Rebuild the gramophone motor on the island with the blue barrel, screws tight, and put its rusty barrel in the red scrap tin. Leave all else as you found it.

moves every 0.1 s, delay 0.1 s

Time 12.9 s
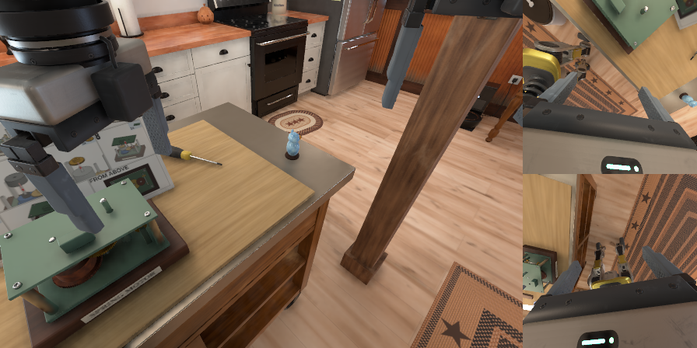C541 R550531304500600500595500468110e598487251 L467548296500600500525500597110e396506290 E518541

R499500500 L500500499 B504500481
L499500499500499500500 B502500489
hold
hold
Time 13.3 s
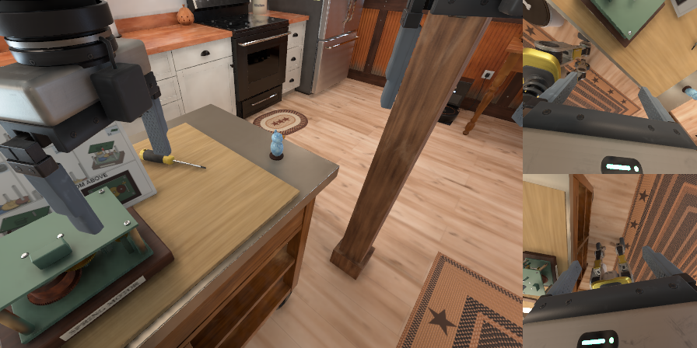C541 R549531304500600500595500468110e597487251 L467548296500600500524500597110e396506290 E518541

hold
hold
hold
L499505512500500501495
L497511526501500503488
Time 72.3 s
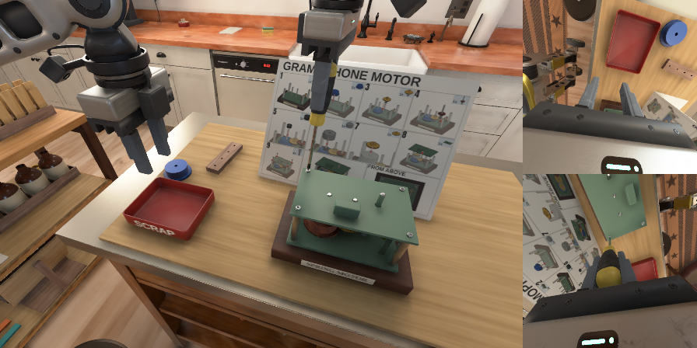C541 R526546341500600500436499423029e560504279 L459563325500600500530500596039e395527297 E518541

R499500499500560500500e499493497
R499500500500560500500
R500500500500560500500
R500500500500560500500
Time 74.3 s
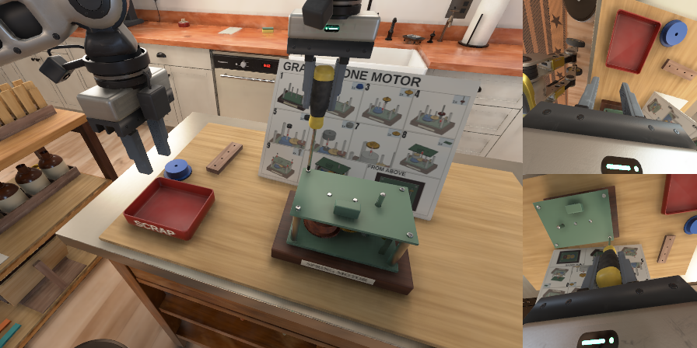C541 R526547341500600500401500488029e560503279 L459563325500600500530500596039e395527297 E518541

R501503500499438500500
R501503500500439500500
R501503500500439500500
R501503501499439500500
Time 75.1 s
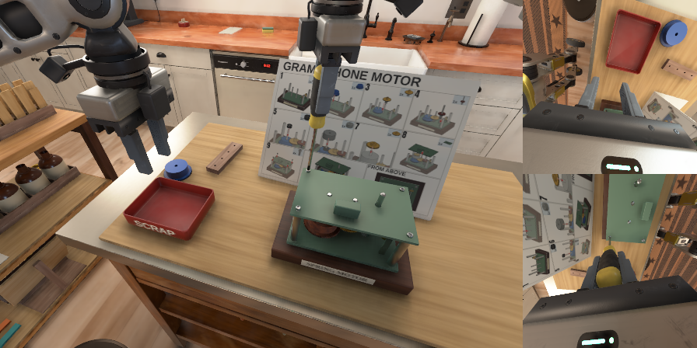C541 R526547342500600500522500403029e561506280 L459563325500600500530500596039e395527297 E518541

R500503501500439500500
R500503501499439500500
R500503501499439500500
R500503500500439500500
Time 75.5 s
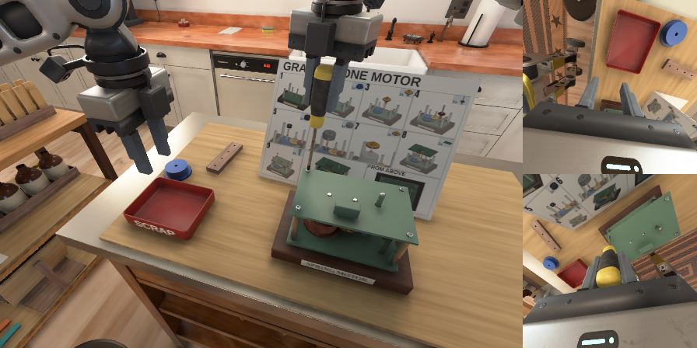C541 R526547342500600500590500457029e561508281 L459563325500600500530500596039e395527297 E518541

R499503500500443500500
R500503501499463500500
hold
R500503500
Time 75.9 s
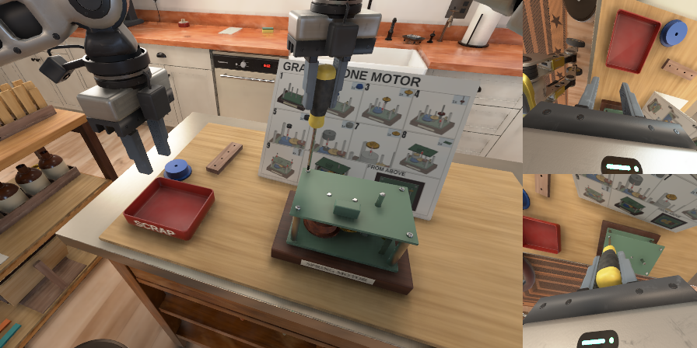C541 R526547342500600500598500520029e561509281 L459563325500600500530500596039e395527297 E518541

hold
R500502500
R500498500
R500495500500503500500
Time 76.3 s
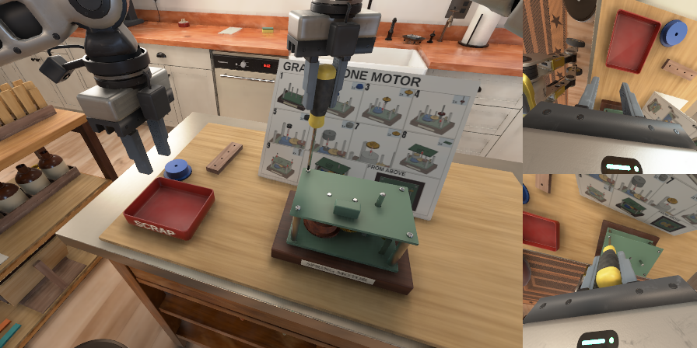C541 R526547342500600500598500520029e560508281 L459563325500600500530500596039e395527297 E518541

R500494499500524500500
R501497499500547500500
R501499500500558500500
R501500500500560500500
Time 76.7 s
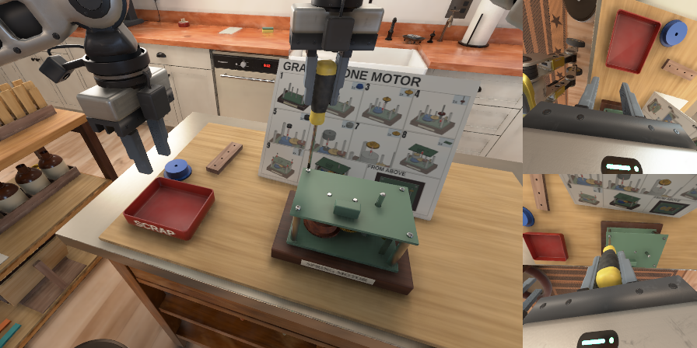C541 R526545342500600500597500475029e560507281 L459563325500600500530500596039e395527297 E518541

R500500499500560500500
R500500499500560500500e501494498
R500500500500560500500
R500500500500560500500
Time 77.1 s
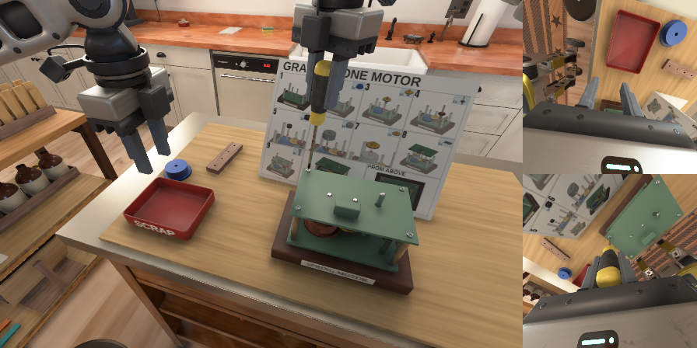C541 R526546342500600500541500409029e560506280 L459563325500600500530500596039e395527297 E518541

R500500499500560500500
R500499499500560500500
R500500499500561500500
R499500500500561500500
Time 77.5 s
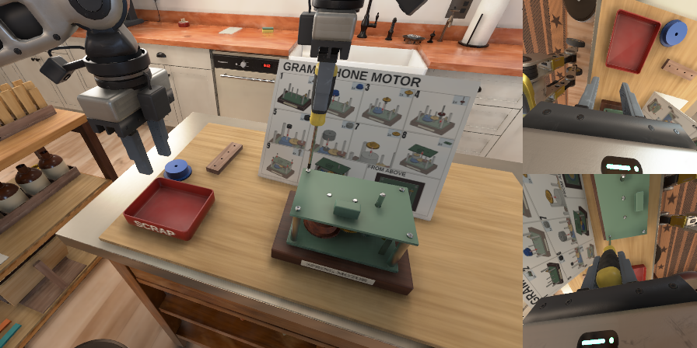C541 R526546341500600500455500411029e561504280 L459563325500600500530500596039e395527297 E518541

R499500500500560500500
R499499500500560500500
R499500500500560500500e496493497
R500500500500560499500
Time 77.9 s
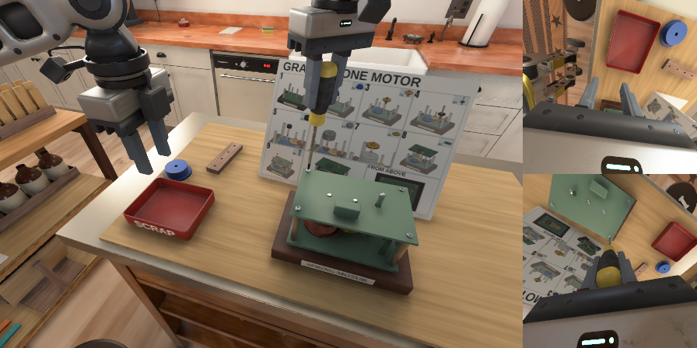C541 R526546341500600500400500491029e560503279 L459563325500600500530500596039e395527297 E518541

R499499500500560499500
R499500500500560500500
R500500501500560500500
R500500501500560500500
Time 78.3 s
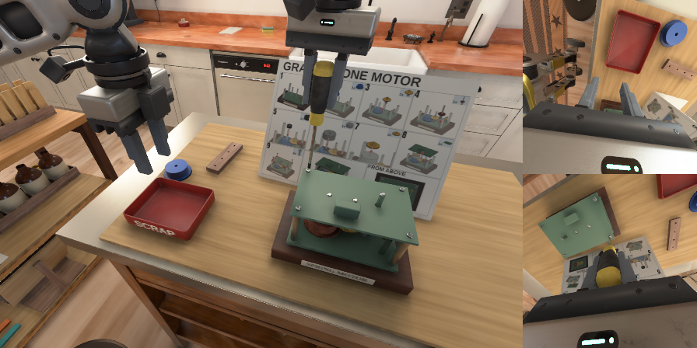C541 R525546341500600500423500564029e558501278 L459563325500600500530500596039e395527297 E518541

R499500500500560500500
R500500500500556500500
R501504500500536500500
R500507500500509500500
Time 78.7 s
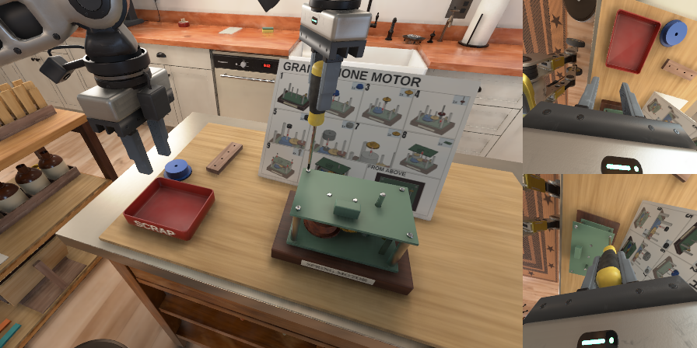C541 R525546342500600500495500600029e557500278 L459563325500600500530500596039e395527297 E518541

R500506500500477500500
R500504499500453500500
R500503500499442500500
R501503500499439500500
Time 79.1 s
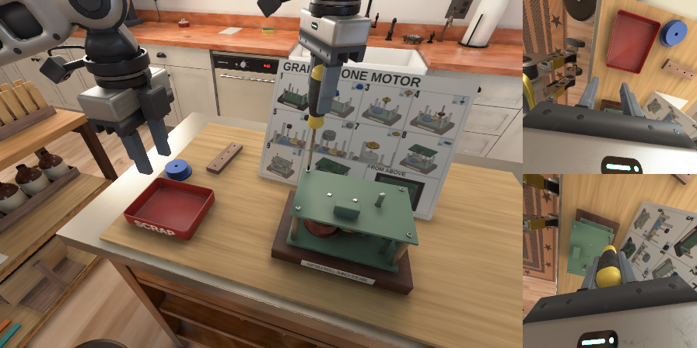C541 R525547342500600500446500584029e559501278 L459563325500600500530500595039e395527297 E518541

R501503499500439500500
R501503499500439500500
R501503500499439500500
R501503500499438500500e501503501
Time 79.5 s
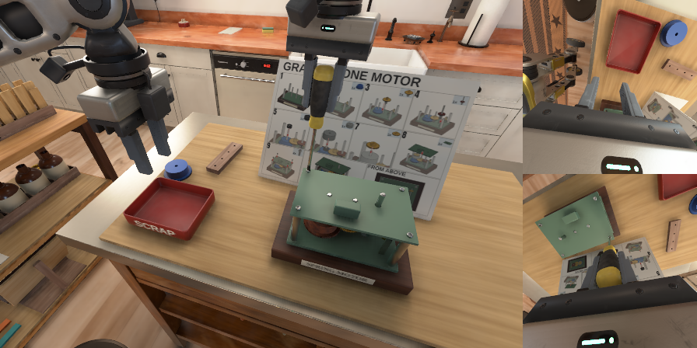C541 R526547341500600500401500511029e560503279 L459563325500600500530500596039e395527297 E518541

R501503500500438500500
R501503500500439500500
R501503500500439499500
R501503501500439499500
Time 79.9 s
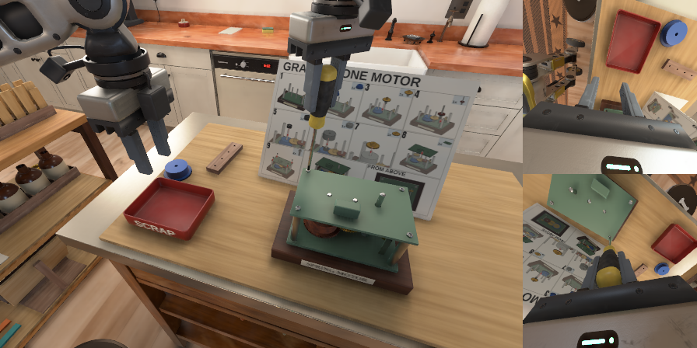C541 R526547341500600500422500437029e561504280 L459563325500600500530500596039e395527297 E518541

R501503501499439500500
R501503501499439500500
R501503501500439500500
R501503501500439500500
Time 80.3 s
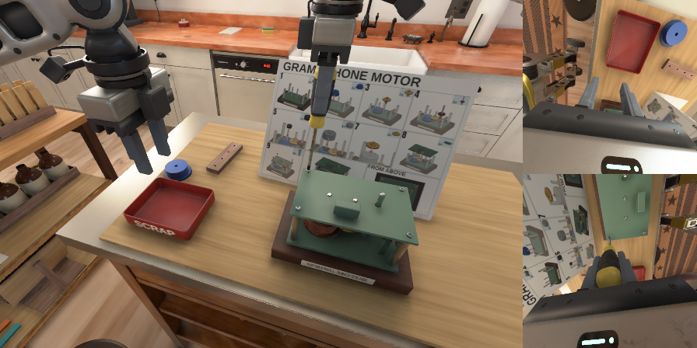C541 R526547342500600500500500400029e562506280 L459563325500600500530500596039e395527297 E518541

R500503501499438500500
R500503501499438499500
R500503501500439500500
R500503501500439500500
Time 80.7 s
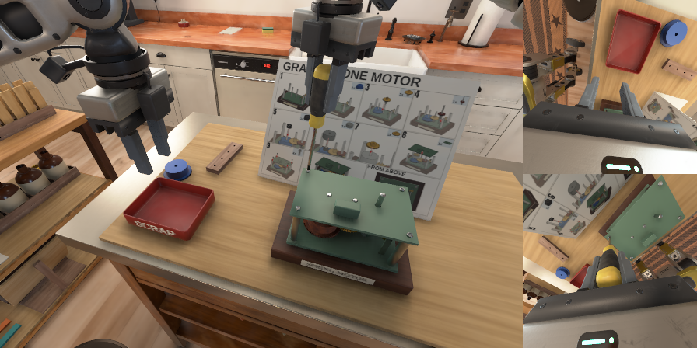C541 R526547342500600500578500438029e561508281 L459563325500600500530500596039e395527297 E518541

R500503501500439500500
R499502501500443500500
R500498500500464500500
R500494500500490500500
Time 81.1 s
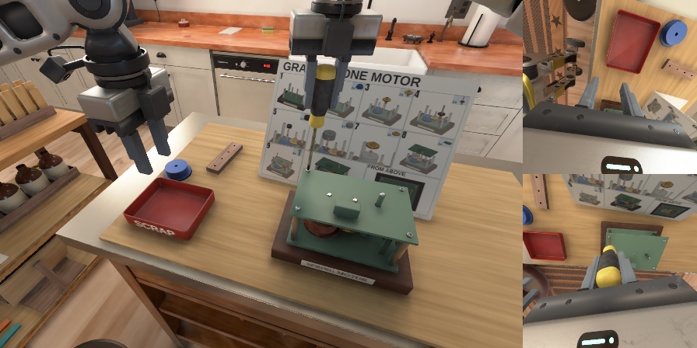C541 R526547342500600500599500515029e561509281 L459563325500600500530500596039e395527297 E518541

R500494500500521500500
R500497500500546500500
R501500500500558500500e499493499
R501500500500560500500
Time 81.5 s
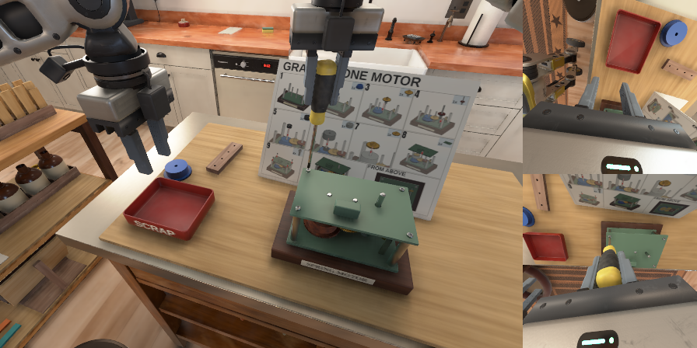C541 R526545342500600500597500475029e560507281 L459563325500600500530500596039e395527297 E518541

R500499499500560500500
R500500499500560500500
R500500499500561500500
R500500499500561500500
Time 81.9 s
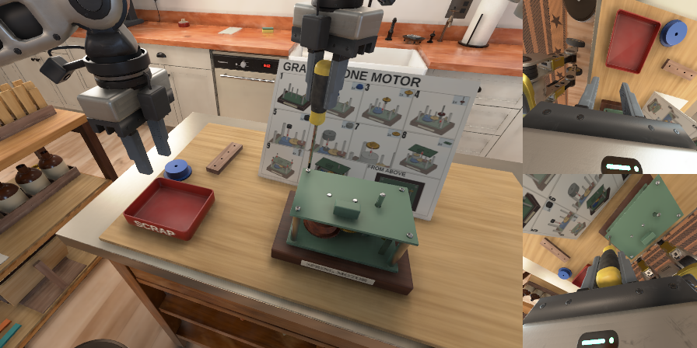C541 R526546342500600500541500409029e560506280 L459563325500600500530500596039e395527297 E518541

R500500499500560500500
R500500499500560500500
R500500500500560500500
R499500500500560500500
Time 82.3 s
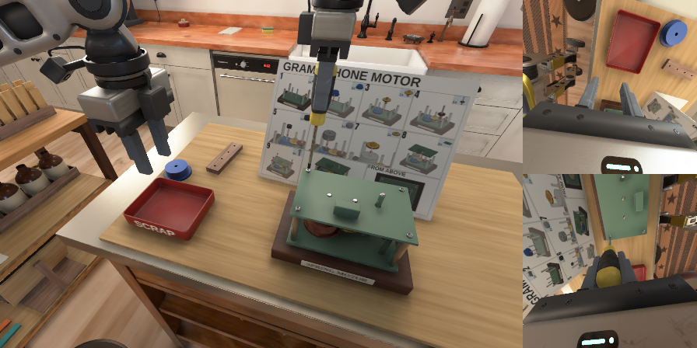C541 R526546341500600500445500417029e560505280 L459563325500600500530500596039e395527297 E518541

R499500500500560500500
R499499500500560500500
R499499500500560500500
R500500500500560499500
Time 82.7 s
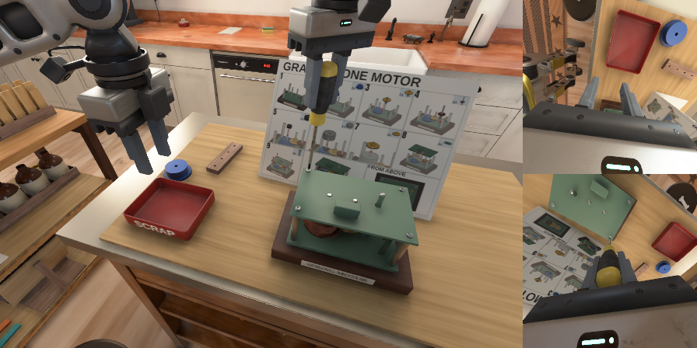C541 R526545341500600500402500480029e560503279 L459563325500600500530500596039e395527297 E518541

R499500500500560500500e497493497
R499500500500561500500
R500500500500561500500
R500500501500560500500
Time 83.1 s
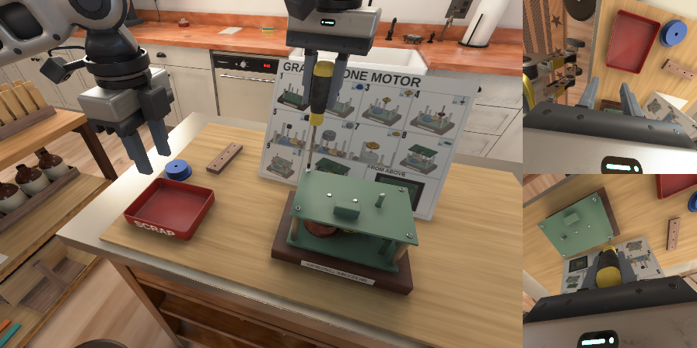C541 R525546341500600500431500572029e558501278 L459563325500600500530500596039e395527297 E518541

R500499501500560499500
R500499500500556500500
R500500500500535500500
R501500500500513500500
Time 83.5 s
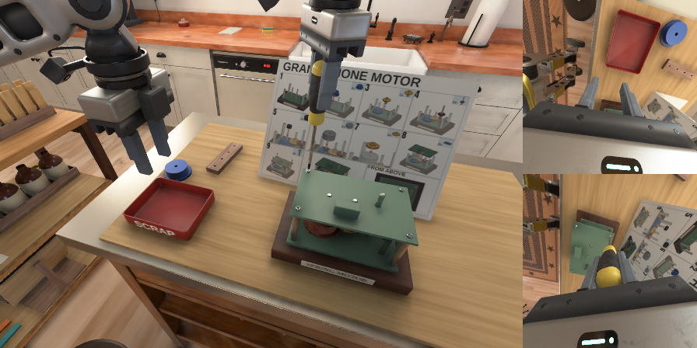C541 R525546342500600500495500600029e557500278 L459563325500600500530500596039e395527297 E518541

hold
hold
R500504500
R500507500500496500500
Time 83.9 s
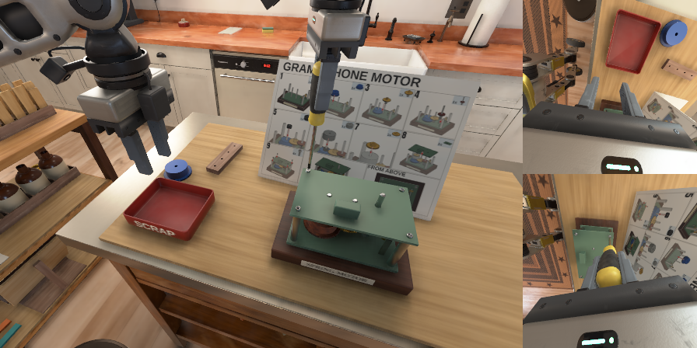C541 R525546342500600500500500600029e558500278 L459563325500600500530500596039e395527297 E518541

R500506500500475500500
R500504499500453500500
R500503500500442500500
R500503500499440500500
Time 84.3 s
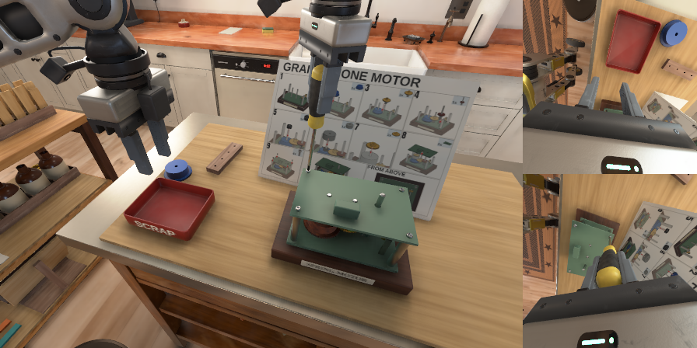C541 R525547342500600500446500584029e559501279 L459563325500600500530500596039e395527297 E518541

R501503500499439500500
R501503499500439500500
R501503499500439500500
R501503500499439500500
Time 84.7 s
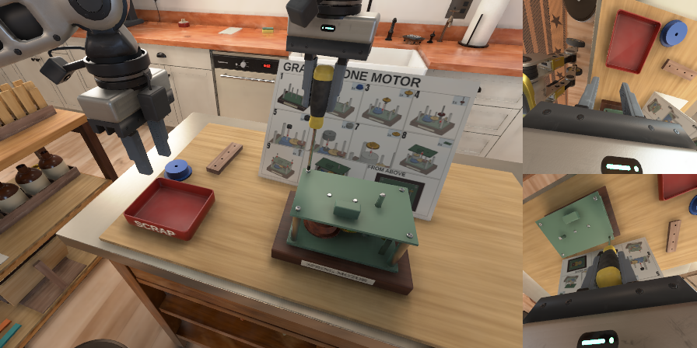C541 R526547341500600501402500521029e561503279 L459563325500600500530500596039e395527297 E518541

R501503500499439499500
R501503500500439499500e501502501
R501503500500439500500
R501503501499439500500
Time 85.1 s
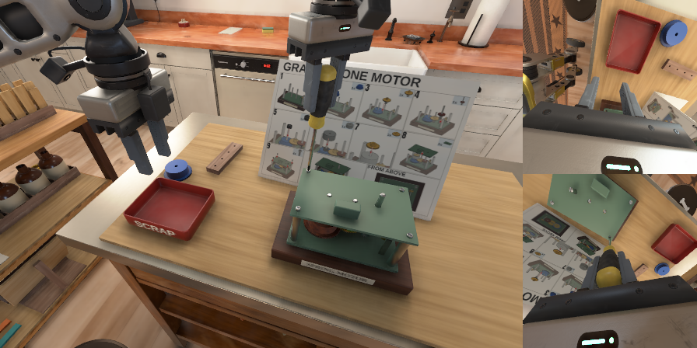C541 R526547341500600501422500437029e561504280 L459563325500600500530500596039e395527297 E518541

R501503501499439500500
R501503501500440500500
R501503501500439500500
R500503501500439500500
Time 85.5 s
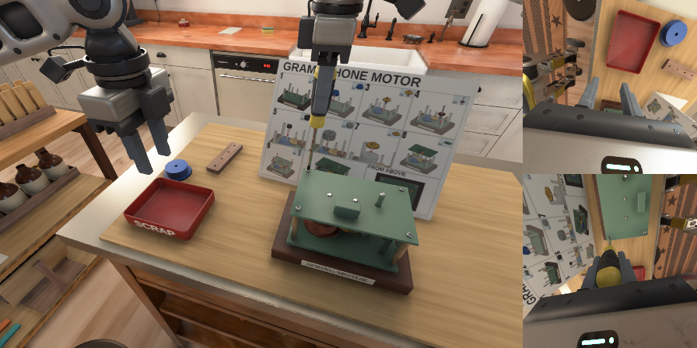C541 R526547342500600500500500400029e562506280 L459563325500600500530500596039e395527297 E518541

R500503501500439499500
R500503501500439499500
R500503501499439500500
R500503501499440500500
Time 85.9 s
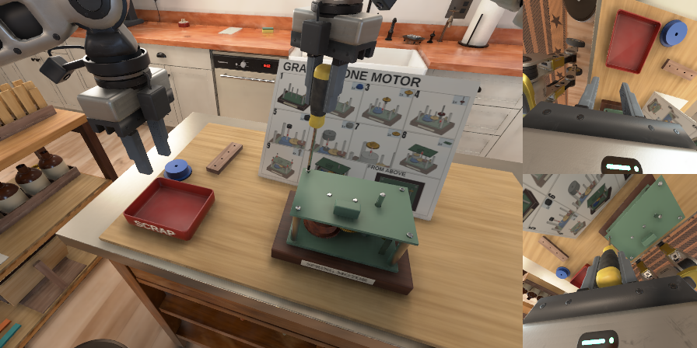C541 R526547342500600500578500438029e561508281 L459563325500600500530500596039e395527297 E518541

R500503501500439500500
R500502501500443500500
R500498501500464500500
R500495500500490499500
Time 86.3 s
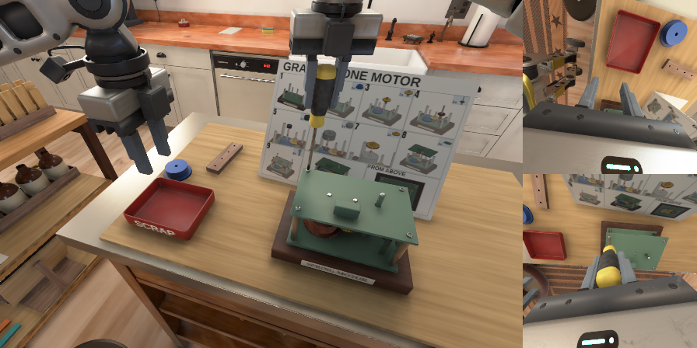C541 R526547342499600500598501519029e561509281 L459563325500600500530500596039e395527297 E518541

R500494500500521499500
R500497499500544500500
R500499499500554500500
R501500500500556500500e501494497
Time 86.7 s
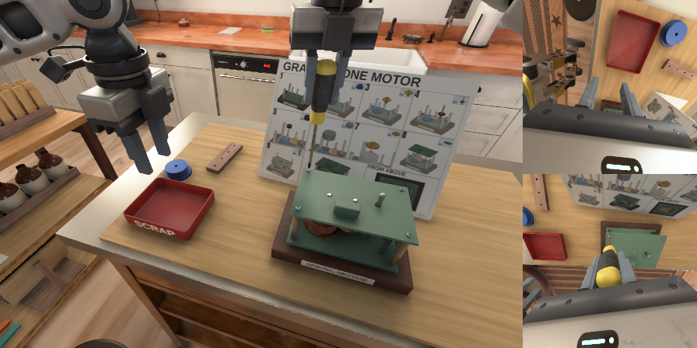C541 R526545342500600500595500467029e560508281 L459563325500600500530500596039e395527297 E518541

R500500500500556500500
R500499499500556500500
R500500499500556500500
R501500500501556500500
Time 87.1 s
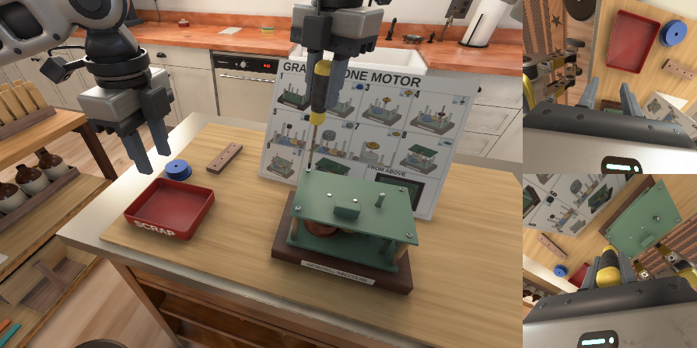C541 R526545342500600499549499413029e560506280 L459563325500600500530500596039e395527297 E518541

R500500500501556500500
R500500499500557500500
R499500499500557500500
R499500499500556500500
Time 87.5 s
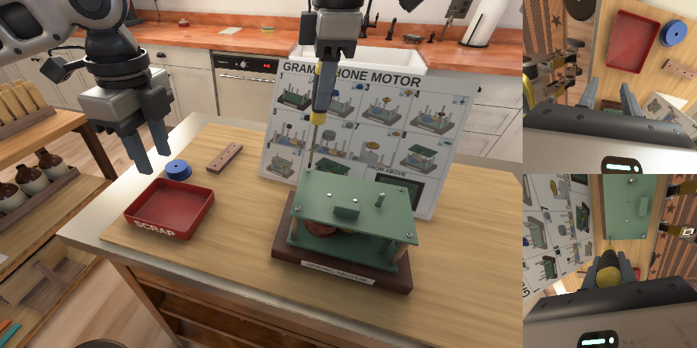C541 R526545341500600500467500405029e561505280 L459563325500600500530500596039e395527297 E518541

R499500500500556500500
R499500500500556500500
R499499500500556500500
R500500500500553500500
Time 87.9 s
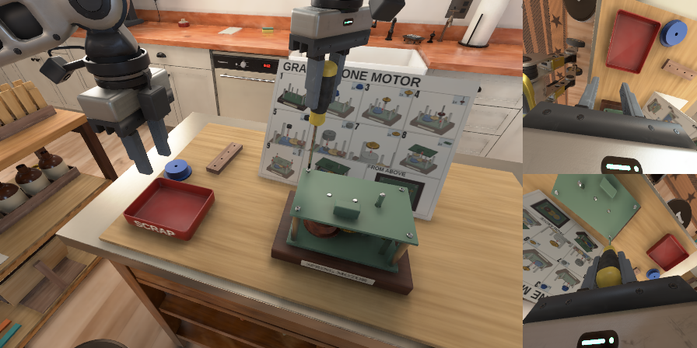C541 R526546341500600500408500461029e560504279 L459563325500600500530500596039e395527297 E518541

R500504500500533500500
R500507500500508500500
R500506500500479500500
R501503500500456500500e502501500
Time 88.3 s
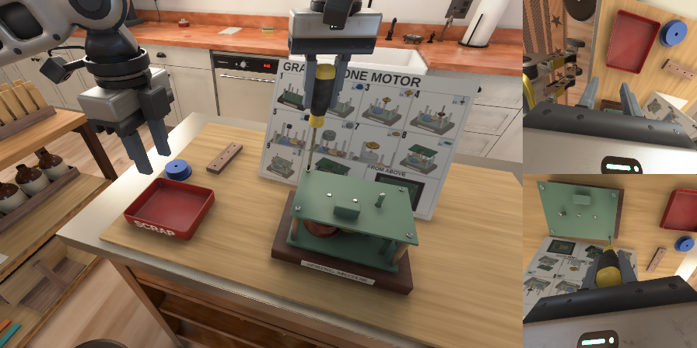C541 R526547341500600500401500486029e561504280 L459563325500600500530500596039e395527297 E518541

R501503500500445500500
R501503500500443500500
R501503501500443500500
R501503501499443500500
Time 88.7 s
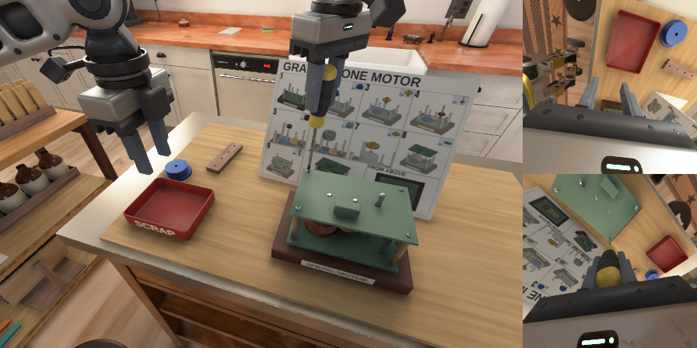C541 R526547341500600500434500425029e561505280 L459563325500600500530500596039e395527297 E518541

R501503501499442499500
R500503501500442499500
R500503501500443500500
R501503501500443500500
